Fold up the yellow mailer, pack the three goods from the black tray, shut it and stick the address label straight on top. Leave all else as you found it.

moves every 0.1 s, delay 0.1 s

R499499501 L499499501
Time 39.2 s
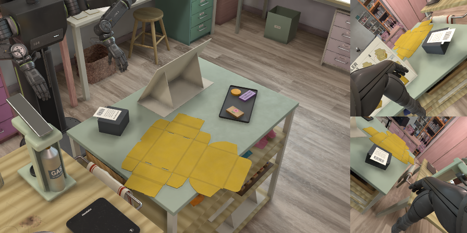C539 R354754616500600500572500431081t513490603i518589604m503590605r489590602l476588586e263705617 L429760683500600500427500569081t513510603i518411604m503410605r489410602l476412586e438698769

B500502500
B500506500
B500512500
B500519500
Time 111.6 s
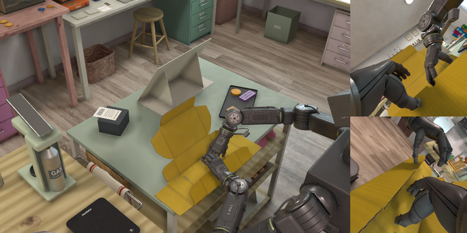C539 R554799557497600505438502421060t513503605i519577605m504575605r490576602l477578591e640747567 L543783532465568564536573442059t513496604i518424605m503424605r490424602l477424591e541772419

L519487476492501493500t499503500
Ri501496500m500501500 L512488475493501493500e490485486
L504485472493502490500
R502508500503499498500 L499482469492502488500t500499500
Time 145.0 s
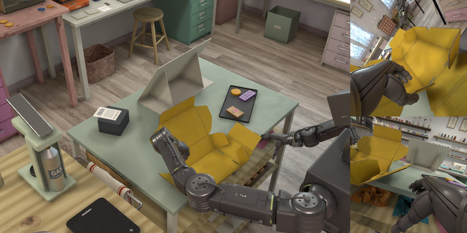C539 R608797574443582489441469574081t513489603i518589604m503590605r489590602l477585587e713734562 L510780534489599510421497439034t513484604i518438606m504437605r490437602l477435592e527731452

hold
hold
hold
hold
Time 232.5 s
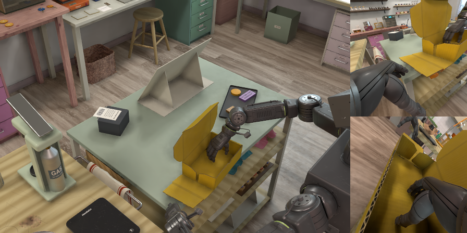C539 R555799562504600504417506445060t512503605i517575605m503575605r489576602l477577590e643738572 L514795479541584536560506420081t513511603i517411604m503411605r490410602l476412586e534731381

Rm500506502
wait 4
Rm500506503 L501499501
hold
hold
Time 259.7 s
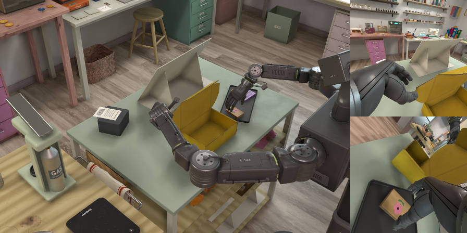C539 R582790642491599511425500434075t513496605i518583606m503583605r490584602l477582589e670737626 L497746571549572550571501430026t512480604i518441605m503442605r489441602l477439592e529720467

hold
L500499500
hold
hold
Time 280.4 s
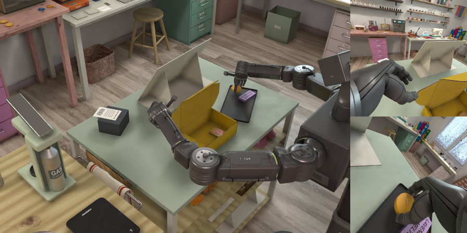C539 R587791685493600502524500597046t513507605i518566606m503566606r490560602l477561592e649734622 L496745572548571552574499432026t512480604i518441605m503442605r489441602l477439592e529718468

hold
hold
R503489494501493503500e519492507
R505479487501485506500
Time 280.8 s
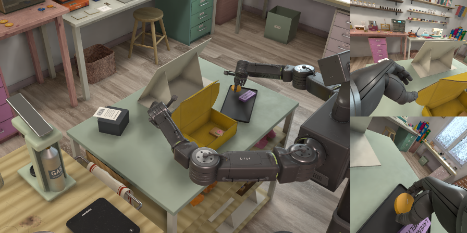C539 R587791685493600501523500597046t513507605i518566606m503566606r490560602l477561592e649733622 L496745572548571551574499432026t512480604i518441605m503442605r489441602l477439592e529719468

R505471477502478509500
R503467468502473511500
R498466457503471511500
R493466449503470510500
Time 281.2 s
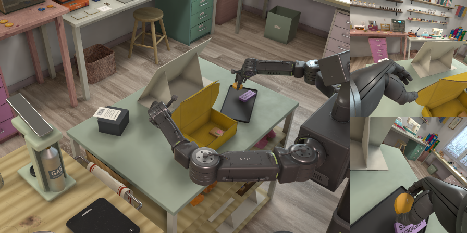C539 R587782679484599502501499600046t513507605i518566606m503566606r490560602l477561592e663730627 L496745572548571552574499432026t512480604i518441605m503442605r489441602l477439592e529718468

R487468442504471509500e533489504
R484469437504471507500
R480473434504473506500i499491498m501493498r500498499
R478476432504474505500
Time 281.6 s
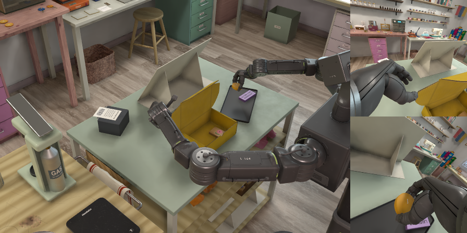C539 R583773662475597500471493596046t513507605i518566606m503566606r490560602l477561592e676727628 L496745572549571551574499432026t512480604i518441605m503442605r489441602l477439592e529719468

R476479432504476504500
R474481432505476503500
R472484432505477501500e479497499
R470487432504478500500e474494499
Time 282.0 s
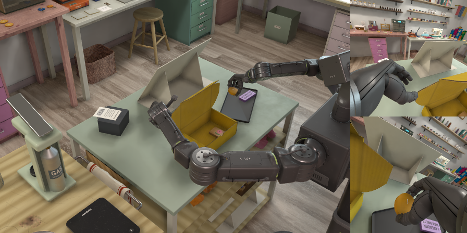C539 R575766641471596498448486584046t513506604i518565605m504566605r489560602l477561592e676726628 L496745572548571551574499432026t512480604i518441605m503442605r489441602l477439592e529719468

R469490432504479499500
R468493433504480499500
R466496433504480498500
R465499435504480497500
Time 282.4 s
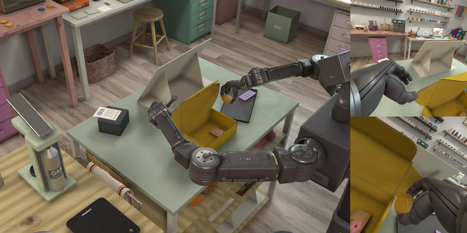C539 R564764621473596497431483570046t513506604i518565605m504566605r489560602l477561592e667724628 L496745572548571551574499432026t512480604i518441605m503442605r489441602l477439592e529719468

R463503436504479495500e448497486
R461508438504479494500e445496482
R459515442503478492500
R458521447502478490500
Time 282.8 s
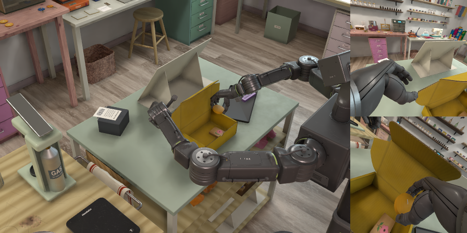C539 R552765601480598496416485552046t513506604i518565605m504566605r489560602l477561592e652724624 L496745572548571551574499432026t512480604i518441605m503442605r489441602l477439592e529719468

R460527457501479489500
R465531468500482489500
R473534480500486491500
R482535489500490493500
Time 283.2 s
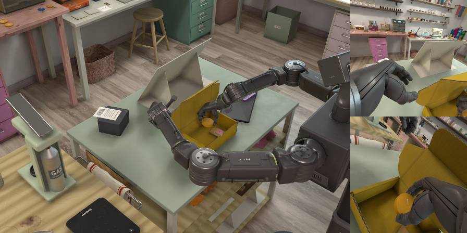C539 R540774588493600494406495533046t513506604i518565605m504566605r489560602l477561592e636725617 L496745572548571552574499432026t512480604i518441605m503442605r489441602l477439592e529719468

R491537495e486516487
R497540498e491519490
R500541499500499500500e497520493
R501540500
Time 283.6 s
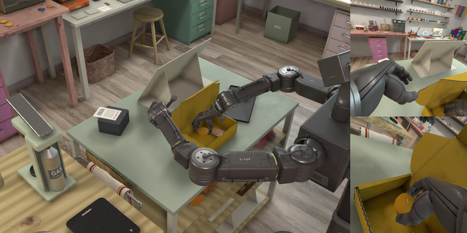C539 R536785586499600493404500526046t513506604i518565605m504566605r489560602l477561592e630730612 L496745572548571552574499432026t512480604i518441605m503442605r489441602l477439592e529719468

R501534500
R501526500
R502517500
R502509501
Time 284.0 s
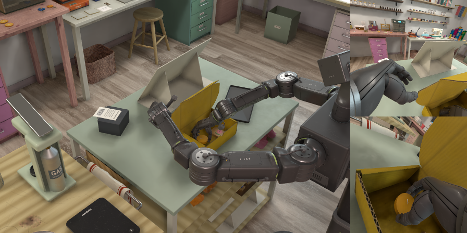C539 R536796586498600493403500526046t513506604i518565605m504566605r489560602l477561592e629736610 L496745572548571552574499432026t512480604i518441605m503442605r489441602l477439592e529718468

hold
R502502500
hold
hold
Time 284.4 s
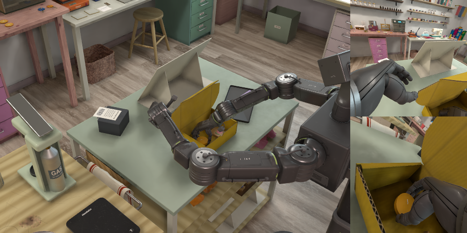C539 R536798586498600493403500526046t513506604i518565605m504566605r489560602l477561592e629737610 L496745572548571552574499432026t512480604i518441605m503442605r489441602l477439592e529718468

R501499500
hold
Rt499512500i499494500m500495499r500500501
Rt500504500i500498500m500498500r500500501
Rt500499500i500501500m500501500r500501500l500501500
Rt500499500r500501499l500502500
Rt500499500i500502500m500502500r500502499l500503500
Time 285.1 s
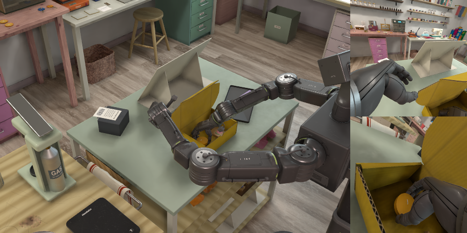C539 R536798586498600493403500526048t513505605i518566605m504566605r489560603l477562592e629737610 L496745572548571552574499432026t512480604i518441605m503442605r489441602l477439592e529718468

Rt500498500i500502500m500503500r500503500l500503500
Rt500495500i500507500m500507500r500508500l500507500
Rt500493500i500511500m500510500r500516500l500514499
Rt500496500r500514500l500514498
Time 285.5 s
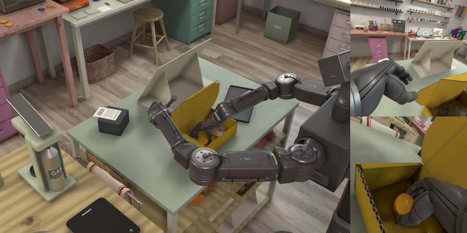C539 R536798586498600493403500526054t513503605i518569605m504570605r489564602l477566592e629737610 L496745572548571552574499432026t512480604i518441605m503442605r489441602l477439592e529718468

Rt499500500m500505500r500510500
Rt500502500r500504500l500503499
Rr500502500
hold
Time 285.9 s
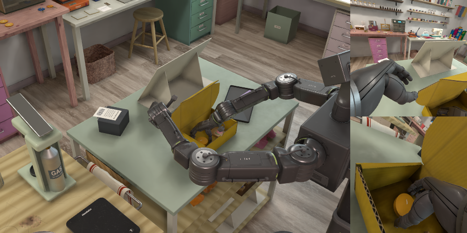C539 R536798586498600493403500526066t513500605i518578605m504578605r489579602l477580590e629737610 L496745572548571552574499432026t512480604i518441605m503442605r489441602l477439592e529718468

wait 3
R502498500
R502489500
R502478500
R501459500
R501446500e501470507
R501448500
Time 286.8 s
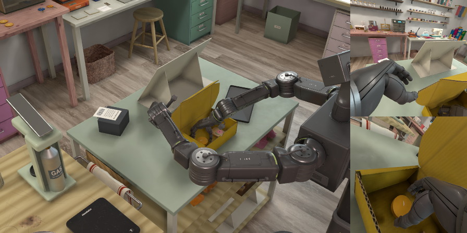C539 R536793586498600493404500526066t513500605i518578605m504578605r489579602l477580590e629735611 L496745572549571552574499432026t512480604i518441605m503442605r489441602l477439592e529719468

R502459500
R502475500
hold
hold
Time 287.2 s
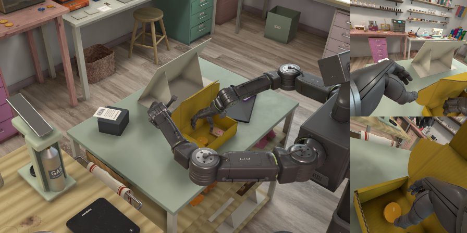C539 R536779586498600493403500526066t513500605i518578605m504578605r489579602l477580590e630727612 L496745572548571552574499432026t512480604i518441605m503442605r489441602l477439592e529718468

L502499500
R501499499
hold
R502498500
R509489504499502502500
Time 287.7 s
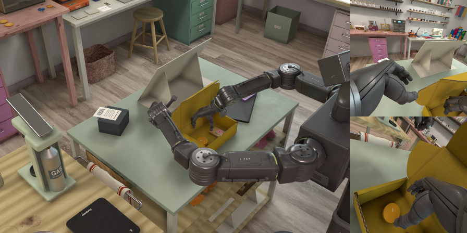C539 R536778586498600493403500526066t513500605i518578605m504578605r489579602l477580590e630726612 L496745572548571552574499432026t512480604i518441605m503442605r489441602l477439592e529718468

R517478511498504504500
R528471523497507507500
R538468535496508508500
R545472546495509507500e558493531
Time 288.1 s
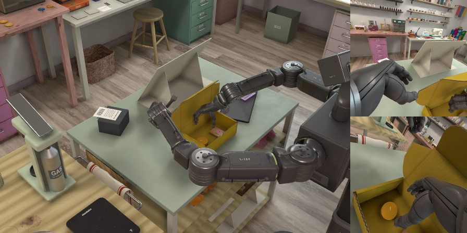C539 R540773589495600492404497529066t513500605i518578605m504578605r489579602l477580590e635725616 L496745572549571552574499432026t512480604i518441605m503442605r489441602l477439592e529718468

R548478553495508506500e561492528
R549485558495508505500
R549490560496508504500
R548494562496508504500
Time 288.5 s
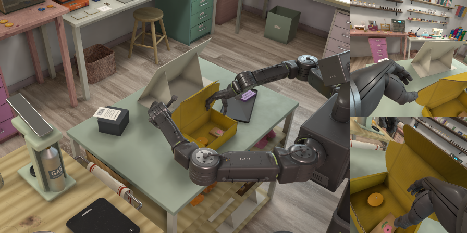C539 R553766604486598488408492538066t513500605i518578605m504578605r489579602l477580590e653723625 L496745572549571552574499432026t512480604i518441605m503442605r489441602l477439592e529719468

R547498563496507503500
R546502564496507502500e553501505
R545505564496507502500e549501502
R544507564496508501500e543500500
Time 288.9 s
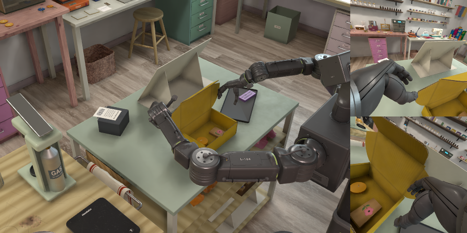C539 R568764623481597485412490546066t513500605i518578605m504578605r489579602l477580590e672724628 L496745572548571552574499432026t512480604i518441605m503442605r489441602l477439592e529719468

R544510564497508501500e539503498
R543513564497508501500e531502498
R541515563497508500500e526503497
R540520563496509500500
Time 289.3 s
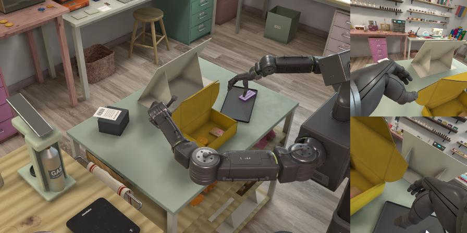C539 R581767643478596483416491553066t513500605i518578605m504578605r489579602l477580590e685724628 L496745572548571552574499432026t512480604i518441605m503442605r489441602l477439592e529718468

R539523562496509499500
R537530561496510499500
R533535557496511498500
R527539550496511497500
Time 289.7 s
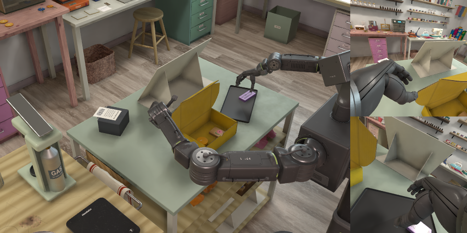C539 R593774662477595480421494561066t513500605i518578605m504578605r489579602l477580590e691726627 L496745572548571552574499432026t512480604i518441605m503442605r489441602l477439592e529719468

R520540540496511497500
R512533525497508497500
R507522513499505498500
R502511505
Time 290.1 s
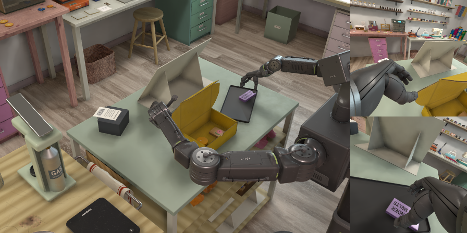C539 R601786676477595478428499570066t513500605i518578605m504578605r489579602l477580590e688731627 L496745572548571551574499432026t512480604i518441605m503442605r489441602l477439592e529719468

hold
hold
hold
hold
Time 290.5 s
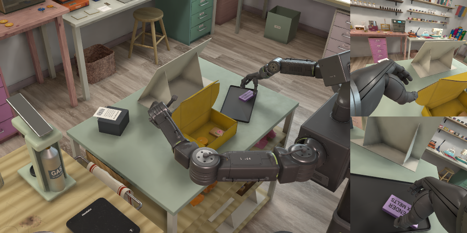C539 R601789677478595478430500571066t513500605i518578605m504578605r489579602l477580590e687732627 L496745572548571551574499432026t512480604i518441605m503442605r489441602l477439592e529719468

hold
R501506497t500503500i500497500m500497500r500497500l500498501
R501514497i500498500m500499500l500497501
R501521497t500509501i500496501m500498500
R500523498t500501500i500499500
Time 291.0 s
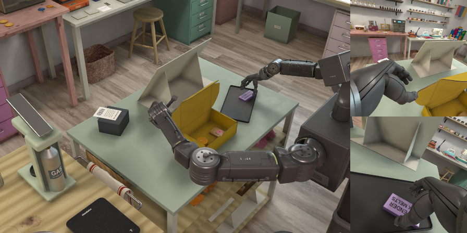C539 R601792677478595478430500571062t513502605i518576605m504577605r489576602l477577591e686733627 L496745572548571551574499432026t512480604i518441605m503442605r489441602l477439592e529719468

R500517498t500505500i500497500m500498500
Rt500498500i500501500m500499500
Rt500502500i500499500m500498500
Rt500497500i500501500m500500499
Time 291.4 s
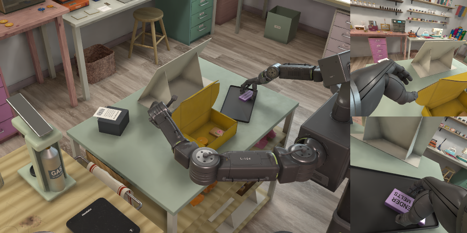C539 R601797677478595478430500571057t513505605i518575606m504575605r489576602l477577591e685735626 L496745572548571551574499432026t512480604i518441605m503442605r489441602l477439592e529719468

Rm500500499
Rm500501500
Rt500501500i500499500m500497501r500497500l500495501
Rt500503500i500496500m500495501r500495500l500493501
Rm500495500r500495500
Rt500503500i500496500m500495500r500495500l500495500
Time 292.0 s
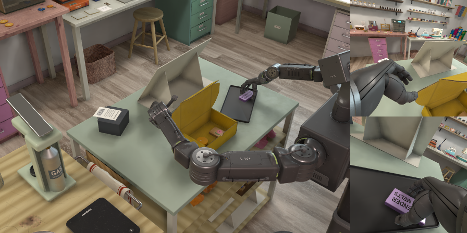C539 R601797677478595478430500571056t513505605i518574606m504573606r489574602l477573592e685735626 L496745572548571551574499432026t512480604i518441605m503442605r489441602l477439592e529719468

Rt500503500i500496500m500495500r500495500l500496500
Ri500496500m500495500r500495500l500496500
Rt500503500i500496500m500495500r500495500l500496500
Rt500503500i500495500m500495500r500495500l500496500
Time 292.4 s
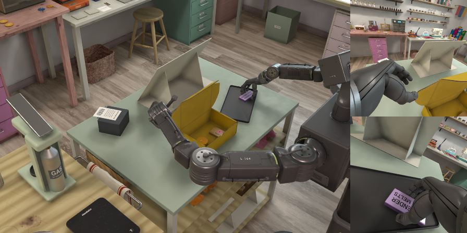C539 R601797677478595478430500571047t513508605i518569606m504567606r489568602l477567592e685735626 L496745572548571551574499432026t512480604i518441605m503442605r489441602l477439592e529719468

Rt500504500i500495500m500494500r500495500l500496500
Rt500504500i500494500m500494500r500495500l500496500
Rt500499500i500494500m500500499r500495500l500496500
Ri500494499m500501499r500501500l500496500
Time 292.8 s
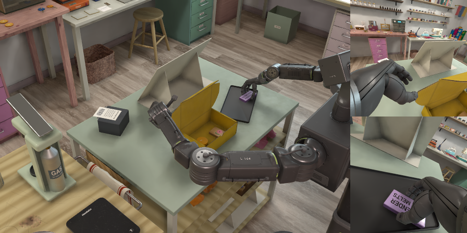C539 R601797677478595478430500571041t513509605i518563606m504562606r489562602l477562592e685735626 L496745572548571551574499432026t512480604i518441605m503442605r489441602l477439592e529719468

Rt500507499i500498499m500498499r500499500l500496500
Rt500515498i500497499m500495499r500498500
Rt501520497i500495499m500494499r500498500l500499500
Rt500517498i500492499r500498500
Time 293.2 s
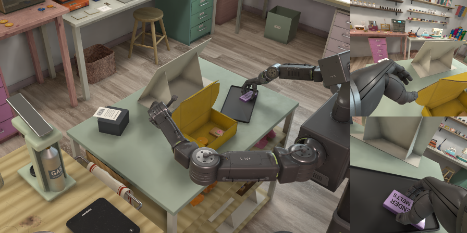C539 R601797677478595478430500571039t514509605i518561605m504561605r489561602l477559592e685735626 L496745572548571551574499432026t512480604i518441605m503442605r489441602l477439592e529719468

Rt499517498m500494499r500497499
Ri500491498
hold
R501500499
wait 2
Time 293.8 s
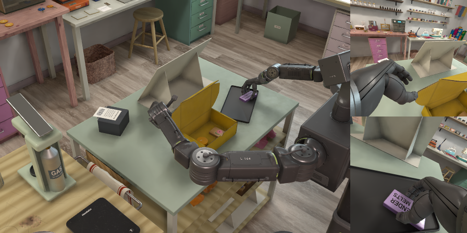C539 R601797677478595478430500571038t514510605i518561605m503560605r489560602l477559592e685735626 L496745572548571551574499432026t512480604i518441605m503442605r489441602l477439592e529719468

R501499499
R500496499
R500491499t498517498r501499500l501499500e499493501
R500481499
R501474499
R501477499
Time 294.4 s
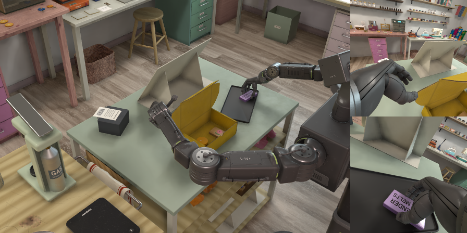C539 R601795677478595478430500571038t513510605i518560605m503560605r490560602l477559592e685734627 L496745572548571551574499432026t512480604i518441605m503442605r489441602l477439592e529719468

hold
hold
Rt498517497i499493499l500500499
hold
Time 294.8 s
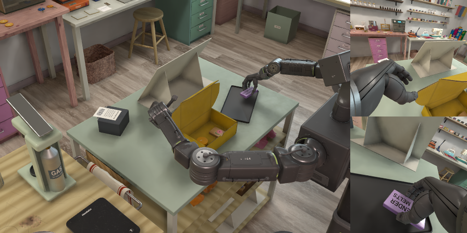C539 R601790677478595478430500571038t513510605i518560605m503560605r490560602l477559592e687731627 L496745572548571551574499432026t512480604i518441605m503442605r489441602l477439592e529719468

hold
R498487492500495501500
R494475484500489501500
R486465472500483501500
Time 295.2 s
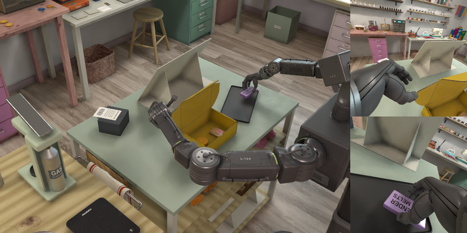C539 R601789676478595478429500570038t512510604i517561605m503561605r490561602l477560591e687731627 L496745572548571551574499432026t512480604i518441605m503442605r489441602l477439592e529719468

R479461460500480502500
R472463450500479502500
R468468444500480501500e490491502
R465472440500481501500e486492502
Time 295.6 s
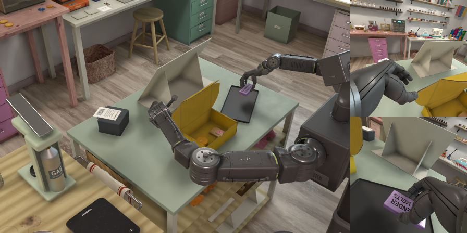C539 R596779666481595474417498556038t512510604i517561605m503561605r490561602l477560591e688729627 L496745572548571551574499432026t512480604i518441605m503442605r489441602l477439592e529719468

R464477439500482501500t500517498r500498499e482493502
R463480437500483501500e477496502
R463484437500483500500e471495502
R462487436500484500500
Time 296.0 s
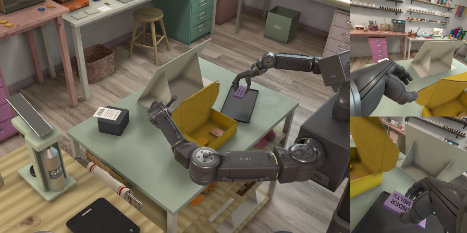C539 R584771648485595472408497539038t513510604i517561605m503561605r490561602l477560591e683726628 L496745572548571551574499432026t512480604i518441605m503442605r489441602l477439592e529718468

R462491437500484500500
R461494437500484500500
R461498437500484500500
R461503437500483500500
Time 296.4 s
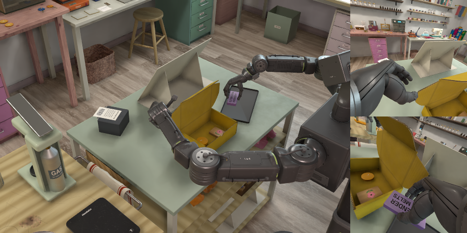C539 R572768629491595470402498522038t513510605i517561605m503561605r490561602l477560591e673726628 L496745572548571551574499432026t512480604i518441605m503442605r489441602l477439592e529719468

R461508438500482499500e450505490
R465516445500481499500
R470522454500481499500
R478529467500484499500
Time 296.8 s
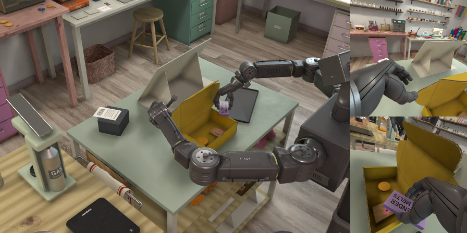C539 R559770610498595469400499503038t513510605i517561605m503561605r490561602l477560591e659727626 L496745572548571551574499432026t512480604i518441605m503442605r489441602l477439592e529719468

R486534478500488500500
R493539488500492500500
R498540495
R500537498t500517498i501493499m500494498r499499500
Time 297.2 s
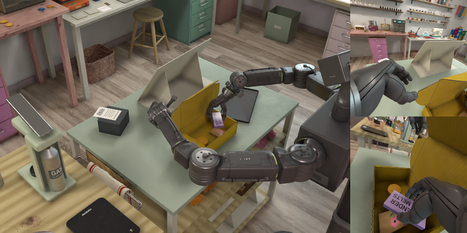C539 R553780602504595469401500488038t513510605i517561605m503561605r490561602l477560591e649733622 L496745572548571552574499432026t512480604i518441605m503442605r489441602l477439592e529719468

R501532500
R502524500e496510496
R502517500
R502510500i499496499m501492497r501498500l500498501
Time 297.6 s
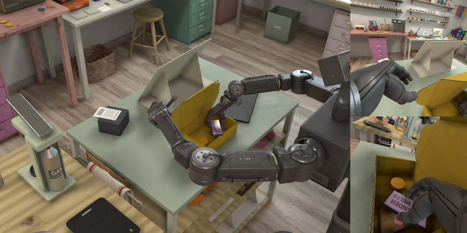C539 R553791601504595469401500486036t513511605i518558605m503561606r489561602l477560591e648739620 L496745572548571552574499432026t512480604i518441605m503442605r489441602l477439592e529719468

hold
hold
hold
Rr500497499
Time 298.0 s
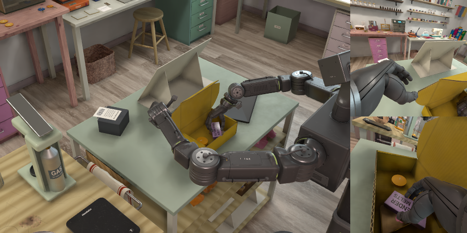C539 R553794602504595469401500486036t514511605i518558605m503561606r489561602l477560592e648740620 L496745572548571552574499432026t512480604i518441605m503442605r489441602l477439592e529719468

hold
Rt499512499i500497500m501494498r500498500
Rt499504500i500499500m500498500r500499500l500499500
Rt500499500i500501500m500501500r500501500l500501500
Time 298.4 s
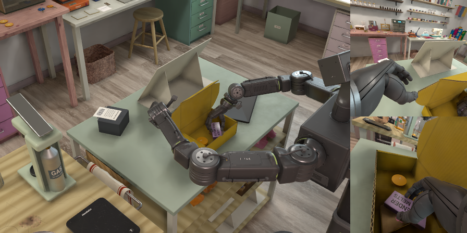C539 R553794602504595469401500486036t514511605i518558605m503561605r489561602l477559592e648740620 L496745572548571552574499432026t512480604i518441605m503442605r489441602l477439592e529719468

Rt500499500i500502500m500501500r500502500l500502500
Rt500498500i500503500m500502500r500503500l500503500
Rt500498500i500504500m500503500r500503500l500503500
Rt500495500i500509500m500507500r500507500l500507500
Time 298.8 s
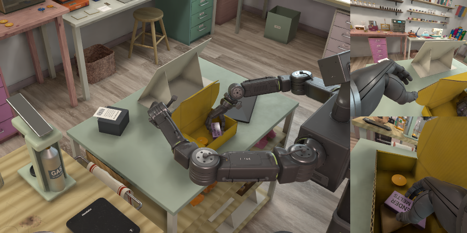C539 R553794602504595469401500486040t514509605i518560605m503563606r489563602l477561592e648740620 L496745572548571552574499432026t512480604i518441605m503442605r489441602l477439592e529719468

Rt499495500i500515500m500509500r500510500l501511500
Rt499498500i500515500
Ri500506500
Rm500501499l500503499
